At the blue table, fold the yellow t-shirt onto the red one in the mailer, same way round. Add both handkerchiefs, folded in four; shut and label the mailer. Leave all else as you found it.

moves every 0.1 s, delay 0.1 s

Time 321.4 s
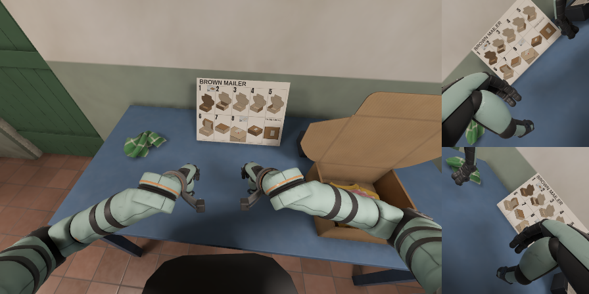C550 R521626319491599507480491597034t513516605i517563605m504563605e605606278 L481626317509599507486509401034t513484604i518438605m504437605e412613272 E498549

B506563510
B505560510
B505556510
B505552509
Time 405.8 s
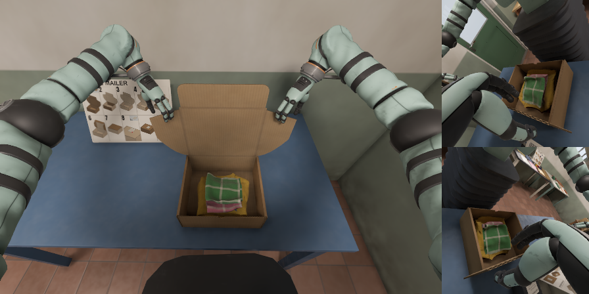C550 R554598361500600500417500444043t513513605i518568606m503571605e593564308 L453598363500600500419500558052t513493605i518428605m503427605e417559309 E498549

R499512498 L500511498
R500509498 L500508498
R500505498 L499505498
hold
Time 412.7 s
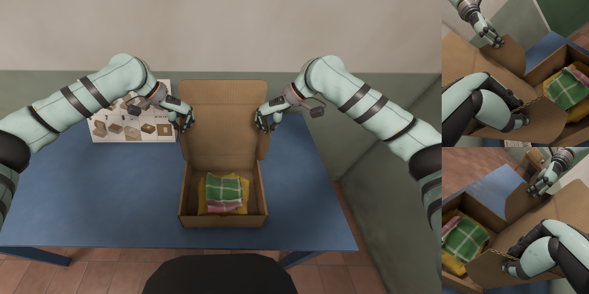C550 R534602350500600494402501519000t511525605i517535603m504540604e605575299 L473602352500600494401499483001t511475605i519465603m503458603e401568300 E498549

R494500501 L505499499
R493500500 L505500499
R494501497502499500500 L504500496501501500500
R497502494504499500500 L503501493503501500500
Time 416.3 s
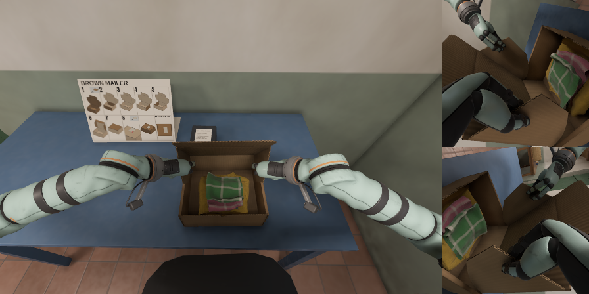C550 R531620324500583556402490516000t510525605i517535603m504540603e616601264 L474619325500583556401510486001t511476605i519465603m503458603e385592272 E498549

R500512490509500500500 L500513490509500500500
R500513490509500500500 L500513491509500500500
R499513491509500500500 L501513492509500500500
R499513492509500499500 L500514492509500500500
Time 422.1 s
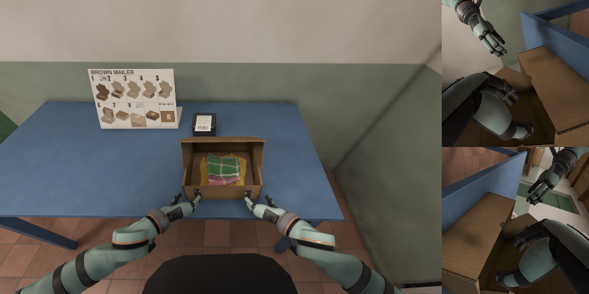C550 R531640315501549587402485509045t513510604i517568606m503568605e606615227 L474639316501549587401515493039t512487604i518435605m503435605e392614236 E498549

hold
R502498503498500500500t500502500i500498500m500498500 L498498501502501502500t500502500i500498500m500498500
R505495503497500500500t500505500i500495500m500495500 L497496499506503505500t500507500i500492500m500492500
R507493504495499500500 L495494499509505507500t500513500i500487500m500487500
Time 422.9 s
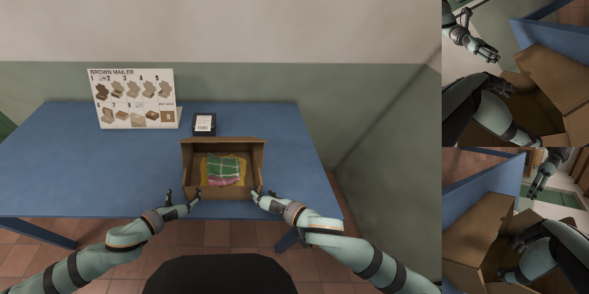C550 R535637318500559581401486510032t513516604i517561606m503561605e613610234 L471636316503533594400500503080t513507604i518413605m503414605e388610235 E498549

R509492507493499500500t500504500i500494500m500495500 L492494501511505509500
R509492506493499500500t500504500i500494500m500495500 L492493501511505509500
R509492506493500500500t500504500i500494500m500495500 L493493501511506509500
R509492507493500500500t500504500i500494500m500495500 L493493501511506510500
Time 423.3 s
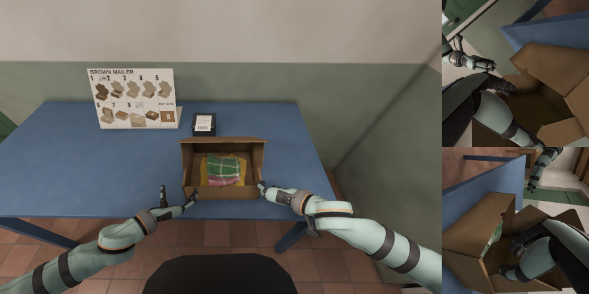C550 R539635321500567574401488510021t513521604i517553606m503555605e620603243 L468633317508517598402485511080t513511603i518411604m503410605e385607235 E498549

R509492507494499499500t500505500i500493500m500495500 L493494501511506510500
R509492507494499499500t500505500i500493500m500495500 L493494501511506509500
R510492507493500500500t499505500i500493500m500495500 L492493501511505509500
R510492507493500500500t499505500i500495499m500495500 L492493500511505509500
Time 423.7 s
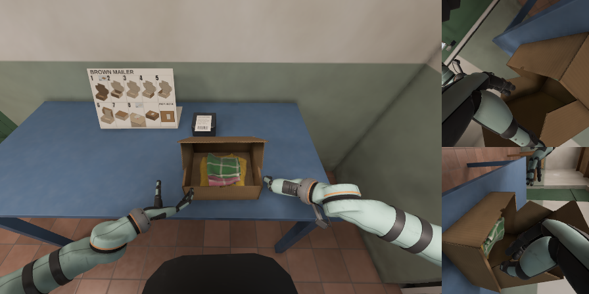C550 R543632324500574567401490511009t513526605i517546606m503549605e625594251 L465631317516502599407468516080t513511603i518411604m503410605e382603235 E498549

R509492507493499500500t500505500m500495500 L493493500511506509500
R509492507493499500500t500505500m500495500 L492493501511506509500
R509492507493499499500t500505500 L492493502511505509500
R509492507493499499500t500506500 L493493501511505509500
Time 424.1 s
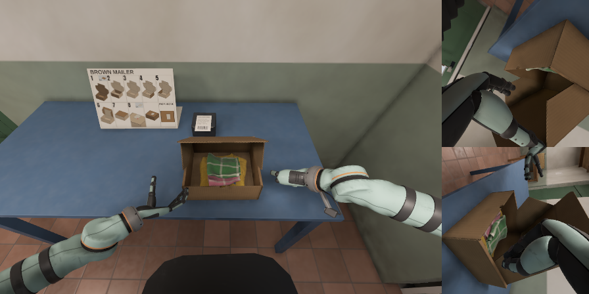C550 R547629327499581558401491511000t513530605i517540605m503543606e629583258 L462628318525489596414453517080t513511603i518411604m503410605e379600233 E498549

R509492507493500500500t500504499i500501500 L492493501511506509500
R509492506494500500500t501506498i500499500m500498499 L492493501511506509500
R509491506494499500500t501505498 L492493501511505509500
R509491507493499500500t501506498 L493493501511505509500
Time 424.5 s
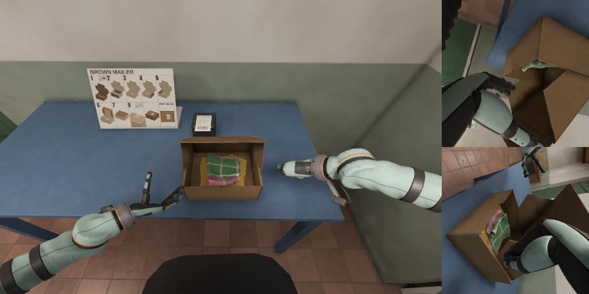C550 R552627330499587550401493511000t512533605i517540605m503541605e630573263 L459625319536477590423438515080t513511603i518411604m503410605e378598232 E498549

R507490506493500500500 L494492502511506509500
R504488504495500499500 L495492503511506509500
R502487503496499499500 L497492504511506509500
R500485502496499500500 L498492504511505509500
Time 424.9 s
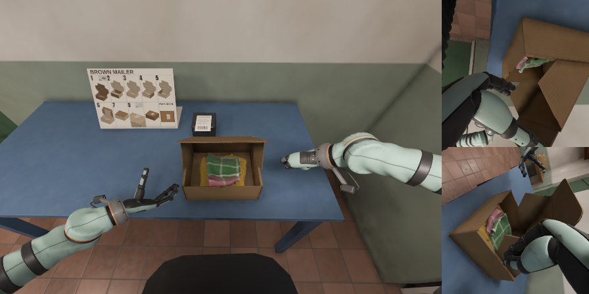C550 R554622332500591542401495511000t512534604i518541605m503541605e631566267 L457622320548468582434426510080t513511603i518411604m503410605e377597231 E498549

R499484501496500500500 L499492505511505509500
R498485501496500500500 L500492505511506509500
R498486501496500500500 L500492504510506508500
R499490500 L499494502506503505500
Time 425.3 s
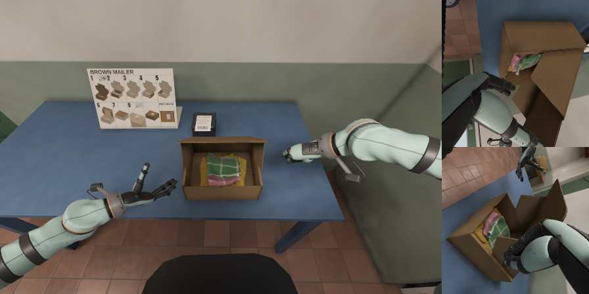C550 R554616333499593536401495511000t512534604i518541605m503541605e630562269 L457618322560463571446416502080t513511603i518411604m503410605e377596233 E498549

hold
hold
hold
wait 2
R500499498 L500498498
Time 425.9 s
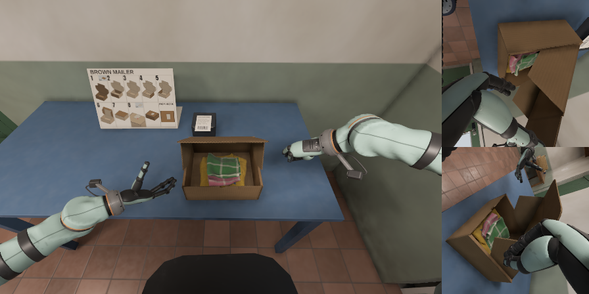C550 R554615333499594534401495511000t512534604i518541605m503541605e630561270 L457618322562462569448415500080t513511603i518411604m503410605e376595234 E498549

hold
R500498498
hold
hold
R499492500498499500500 L500496501505503504500
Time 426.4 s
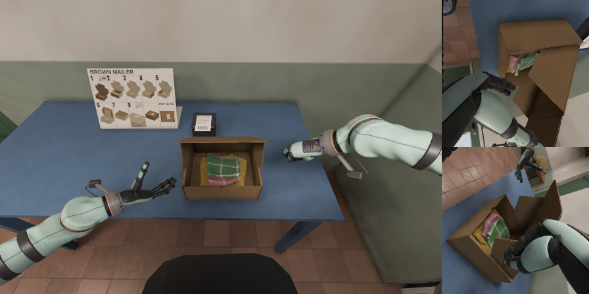C550 R554615333499594534401495511000t512534604i518541605m503541605e630561269 L457618322562463569448415500080t513511603i518411604m503410605e376595234 E498549

R499486501497499500500 L499493504510505508500
R499484501496500500500 L499491505511506509500
R498484501496500500500 L499491505511506509500
R498485501496500500500t501504499 L499491505511505509500
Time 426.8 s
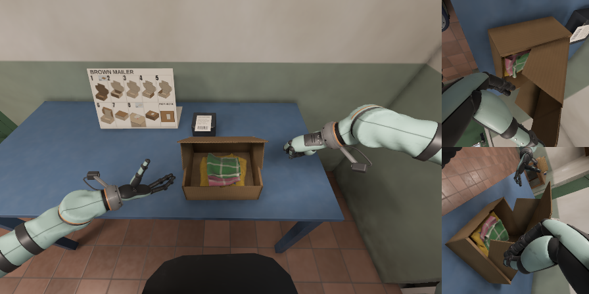C550 R553610333499596530401496510000t512534604i518541605m503541605e630559271 L457615323571461559458410492080t513511603i518411604m503410605e376594236 E498549

R499485501496500500500i500498499 L500491505511505509500
R499484501496499500500 L500491505511506509500
R499484501496499500500 L499491504511506509500
R499484501496500500500 L499491504511506509500
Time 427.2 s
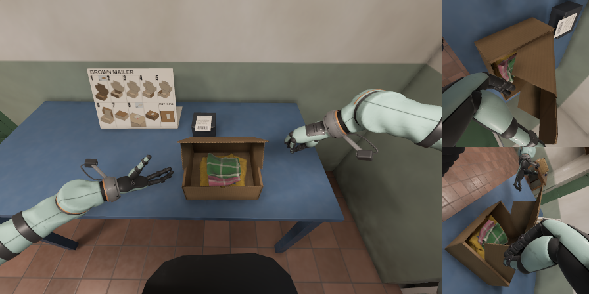C550 R553604334499597523401497510000t512534604i518542605m503541605e629556273 L457612326581463546469407479080t513511603i518411604m503410605e375592240 E498549

R498484500496500500500 L500490505511506509500
R499484501496500500500t501504499i500497499 L500490505511505509500
R499485501497499500500 L499491505511505509500
R498485501497499500500 L500491504511506510500
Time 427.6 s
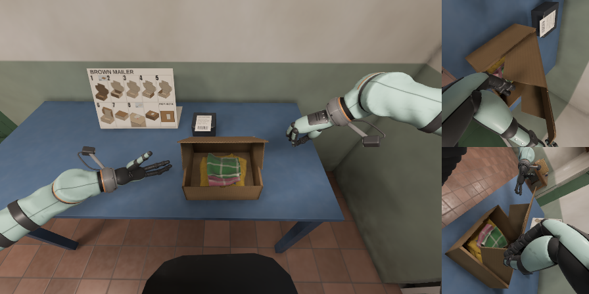C550 R552597334499598518400498510000t512534604i518542605m503541605e628554276 L457608328589468533480408465080t513511603i518411604m503410605e374590243 E498549

R499484501496500499500i499497499 L500490504511506509500
R499485501496500499500 L500491505511505509500
R497486501496500500500 L500491505510505509500
R492488501496500500500 L501492504510505508500
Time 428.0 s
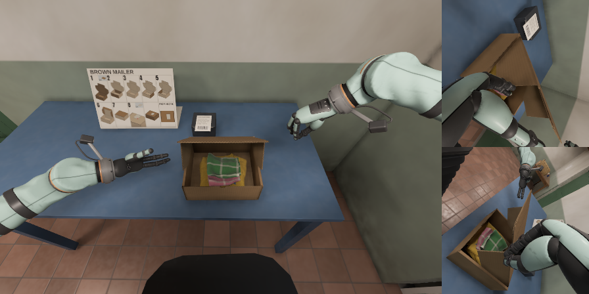C550 R551591335500599512400499509000t513534604i518542605m503541605e626551278 L457605330595478520490413452080t513511603i518411604m503410605e373587247 E498549

R486491500497500500500 L502494503509505507500
R478496500 L504495502507504506500
R472500501499500500500 L505497502506503505500
R468502501 L505498501505502504500
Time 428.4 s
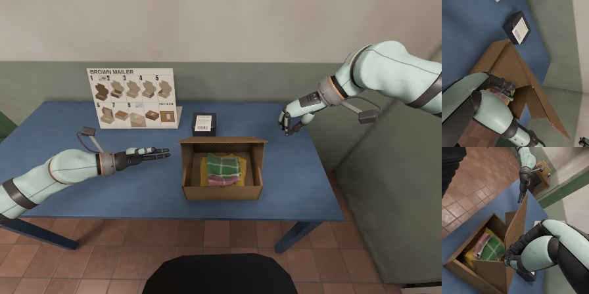C550 R544589336500600508400500509000t513534604i518542605m503541605e622551284 L459603331598486511495419442080t513511603i518411604m503410605e373585251 E498549

R467502500499500500500 L505498501505502504500
R467502500 L506498501505503504500
R467502500499499501500 L506498501505503504500
R468502500i500497499 L506498501505502504500
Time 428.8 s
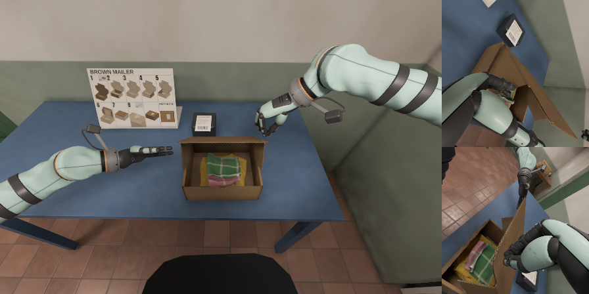C550 R529590336501600506400500509000t513534604i518542605m503541605e614554294 L461604332599491506497423436080t513511603i518411604m503410605e373584254 E498549

R468503501499500500500 L506498501505502504500
R470502500 L506498501505503504500
R473502500 L506499501504503504500
R479501500500500501500 L505498501503502503500
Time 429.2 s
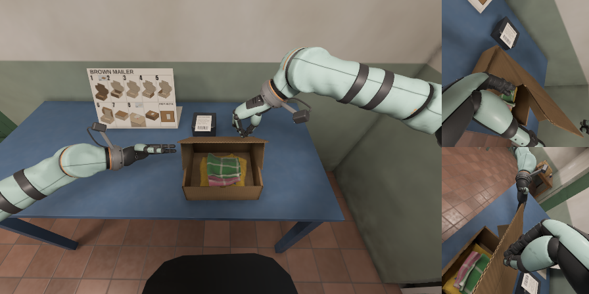C550 R515592337501600504400500508000t513534604i518542605m503541605e604555303 L464604333600497502499428430080t513511603i518411604m503410605e374583257 E498549

R486500499 L503498500502501502500
R493499498
R499499499500500500500 L502498498
hold
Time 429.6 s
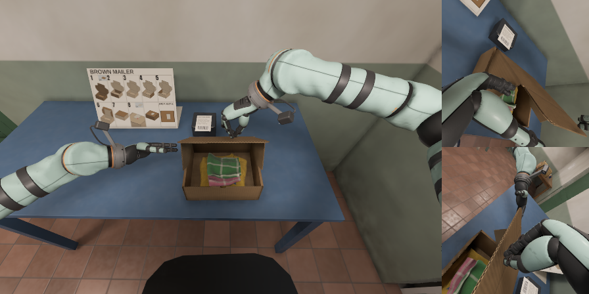C550 R509592337500600504400500508000t513534604i518542605m503541605e599556306 L465604333600500500500430429080t513511603i518411604m503410605e375583259 E498549

hold
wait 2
L503499499
R501499498 L507498499
R501500497 L511497499
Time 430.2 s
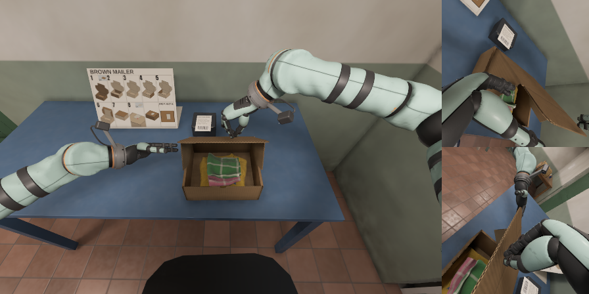C550 R510593337500600503400500508000t513534604i518542605m503541605e599556307 L465604333600500500500430429080t513511603i518411604m503410605e375583259 E498549

R501500497 L513498499
R501500497 L512498499
R501500497 L511498499
L509498498
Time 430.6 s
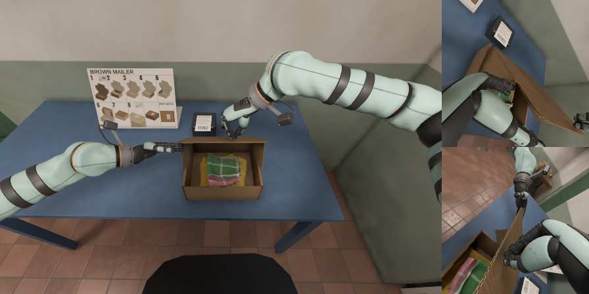C550 R510593337500600504400500508000t513534604i518542605m503541605e599556306 L470603333600500500500430429080t513511603i518411604m503410605e376584262 E498549

R500500498 L506498498
R500503494502500500500 L504498499
R501506490504500500500
R501507489504500500500
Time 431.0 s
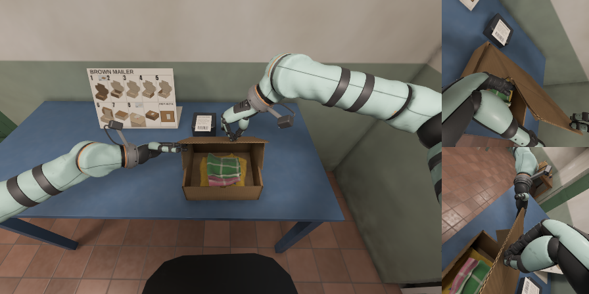C550 R509594335500600505400500508000t513534604i518542605m503541605e600557306 L473603333600500500500430429080t513511603i518411604m503410605e377585263 E498549

R501507490504500500500
R501508490506500500500
R501509491506500500500
R501509492505500500500e504504497 L500498499
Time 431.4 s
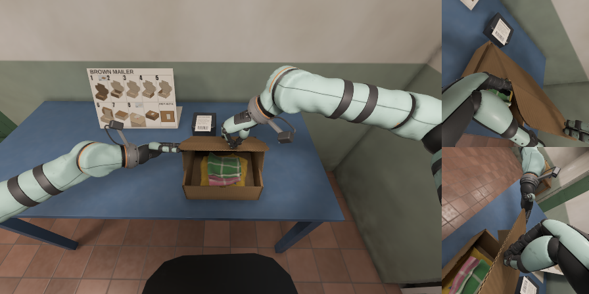C550 R510598332500599512400499509000t512534605i518542605m503541605e602559304 L473603333600500500500430429080t513511603i517410604m503410605e377585264 E498549

R501510494505500500500e504504497 Li502502501
R500510495505500500500 Li502503501
R500509496505500500500 Li503504502
R501509498504500500500t500503498 Li503505502
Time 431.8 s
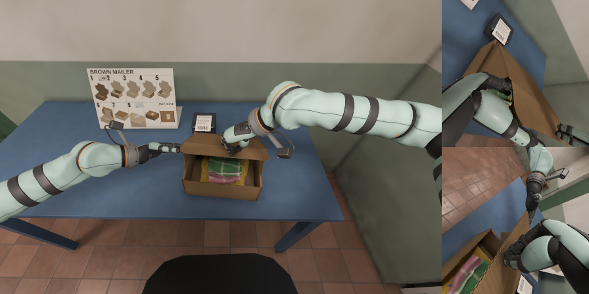C550 R510602330500598520400498508000t512534605i518541605m503541605e603561303 L473603333600500500500430429080t513511603i516408603m503410605e377585264 E498549

R501508499504500500500 Li503505502
R500507500505500500500i500499499 Li503506502
R501507501505500500500 Li503506502
R501505502504500499500t501504499
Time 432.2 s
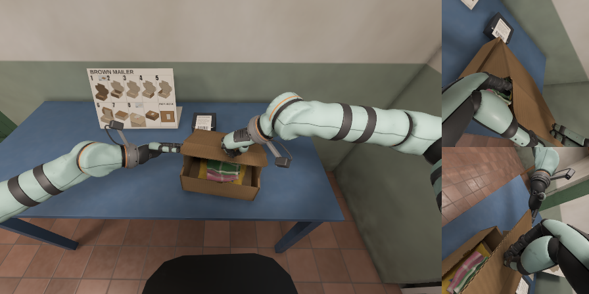C550 R509605330500596527400497508000t512533604i518540605m503541605e604564302 L473603333600500500500429429080t513511603i517409604m503410605e377585264 E498549

R501503502 Li503505502
R500502501501500500500 Li503505502
hold
Li503506502
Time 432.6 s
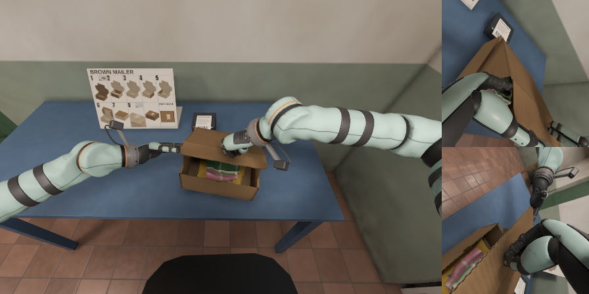C550 R509607331500595530400497508000t512533604i518540604m503541605e604565302 L473603333600500500500429429080t513511603i517410604m503410605e377585264 E498549

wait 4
Rt501503499
hold
hold
R501500498499500500500
R501499497498500500500i501501501
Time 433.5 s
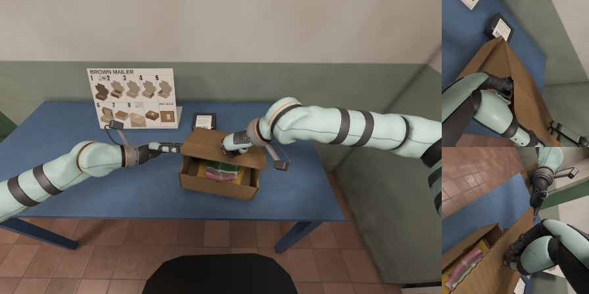C550 R509607331500595531400497508000t512533604i518540604m503541605e604565302 L473603333600500500500429429080t513511603i518411604m503410605e377585264 E498549

R501497497497500500500
R500495497496500500500 Li502505501
R500493497496500500500
R500491498495500500500 Li502504501
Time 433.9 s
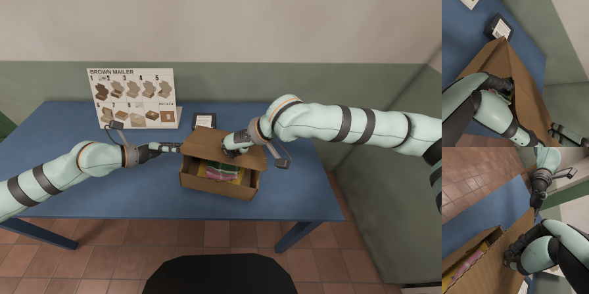C550 R510606330500596526400497508000t512533604i519541605m503541605e604564302 L473603333600500500500430429080t513511603i519413605m503410605e377585264 E498549

R501490499495500500500 Li501503501
R501490501496500500500t500503499i499499499 Li500504501
R501490502496500500500
R501489503495500500500
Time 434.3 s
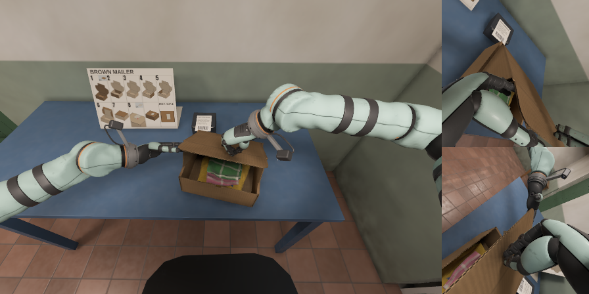C550 R510602330500598520400498508000t512533604i519541605m503541605e604561303 L473603333600500500500430429080t513511603i519416606m503410605e377585264 E498549

R501489505494500500500i500498500 Li499503500
R500489506494500500500t501504500
R500489506495500500500
R501490507495500500500t501504499 Li500495499
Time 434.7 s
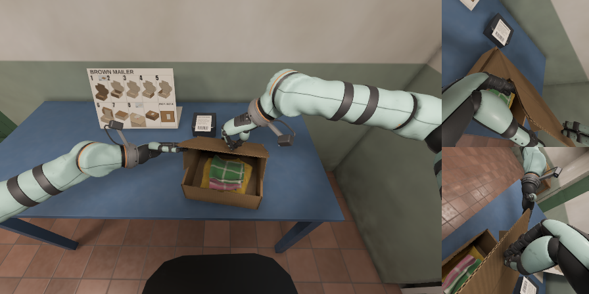C550 R510598332500599511400499508000t512534604i518542605m503541605e602557304 L473603333600500500500430429080t513511603i518420606m503410605e377585264 E498549

R501490509496500500500 Li500492499
R500490509496500500500t501503499i499498499 Li500492499
R500491507t501504499i499497499
R500493504
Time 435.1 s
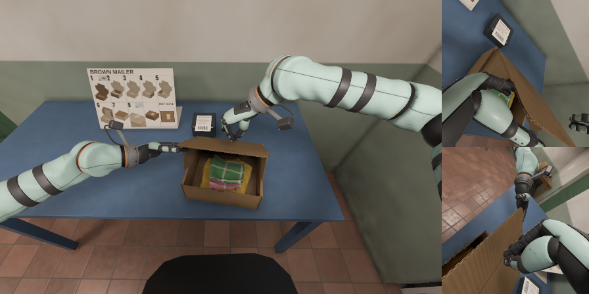C550 R510594336500600504400500508000t512534604i518542605m503541605e600555306 L473603333600500500500430429080t513511603i518412605m503410605e377585264 E498549

R501496501
Li500499500
Rt501503499i500498499
hold
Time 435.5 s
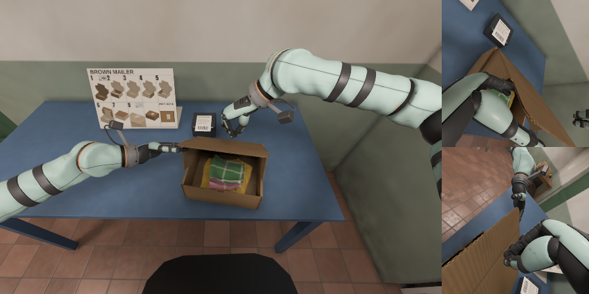C550 R510592337500600503400500508000t512534604i518541605m503541605e599554306 L473603333600500500500430429080t513511603i518411604m503410605e377585264 E498549

Lt500497501i500504501m500503500
L497499499t500492501i500510501m500509500
L492498500t499489501i500514501m500513500
L487498501t499488500i500512500m500513500
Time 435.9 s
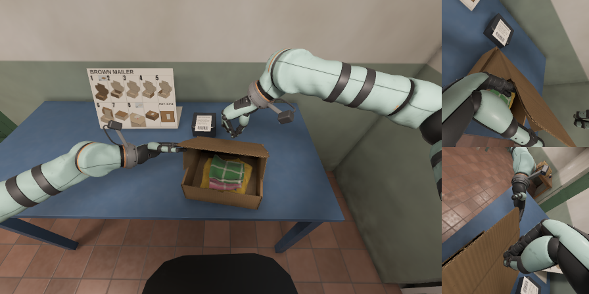C550 R510593337500600503400500509000t512533604i518540605m503541605e599554306 L472603333600500500500430429076t513506604i518418606m503416605e377585263 E498549

L485499502t499488500i500511500m500512500
Rt501503499 L486499502499500501500t500488500i500511500m500512500
L489498501496501501500t500487500i500511500m500512500
Ri500501500 L494497501491502500500t501495500i500501500m500501500
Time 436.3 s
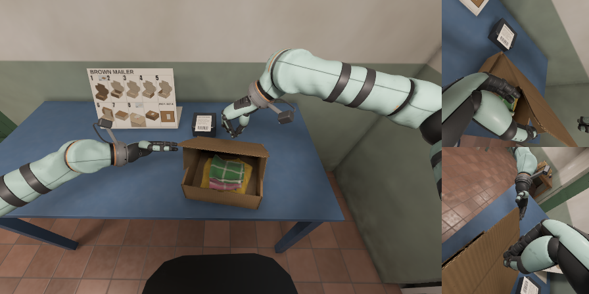C550 R510592337500600503400500509000t512533605i518540605m503541605e599554307 L465603335600500500500429430047t512491605i518433606m503431605e375582261 E498549

L499497501487502501500t501487499i500507499m500503500
L502498501484503502500t500498500i500502500m500503500
L502498501484503501500i500502500m500501500
L502497501484503501500t500491498i500508499m500505499
